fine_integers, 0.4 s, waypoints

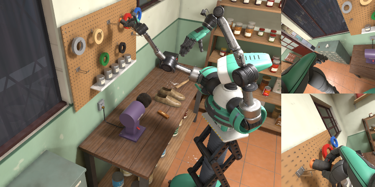R 476 -635 836, 57 -74 -35, -72 -66 23, 24, tips 15 25 124, 23 64 125, 6 63 125, -10 43 56, -22 42 51. L 298 -20 880, 0 0 -100, -100 0 0, 96, tips 15 12 123, 21 -106 124, 4 -106 125, -13 -107 122, -28 -104 102. Camera 912 980 1408, -26 -77 -57, -95 31 2
47622,-63457,83588,20484,-7177,12511,2365,1522,2498,12404,2312,6445,12504,595,6281,12505,-1050,4261,5581,-2206,4228,5096,29785,-2009,87972,-22213,22215,-6,9600,1502,1198,12309,2112,-10563,12425,395,-10617,12530,-1257,-10692,12153,-2816,-10435,10223

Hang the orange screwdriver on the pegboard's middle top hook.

47580,-63513,83285,20502,-7327,12453,832,2006,6666,10417,2010,4275,11641,492,4511,11564,-1071,4285,5553,-2148,4181,5130,29779,-1994,87969,-22212,22215,-9,9600,1502,1198,12309,2112,-10564,12425,395,-10617,12531,-1257,-10692,12153,-2816,-10435,10223
